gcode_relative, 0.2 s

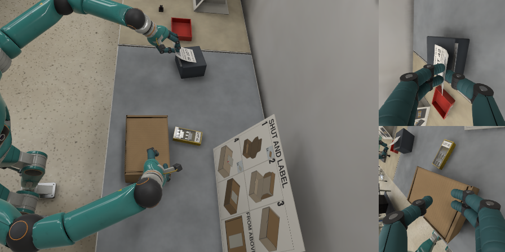R 694 -133 143, 14 69 -71, 43 -69 -59, 31, tips 0 -25 146, 12 23 146, -12 23 147. L 753 388 135, 69 17 -71, -69 -17 -71, 0, tips 0 12 144, 12 -3 146, -12 -4 145. Base. Camera 657 -546 1045, 13 52 -85, 99 -3 13

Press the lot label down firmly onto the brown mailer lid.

T1 G91 G1 X0.0 Y0.0 Z0.0 A0.0 B0.0 C0.0 S30.5
T2 G91 G1 X-0.7 Y-3.0 Z42.1
T2 M100 (thumb) 0.0 -1.0 0.5
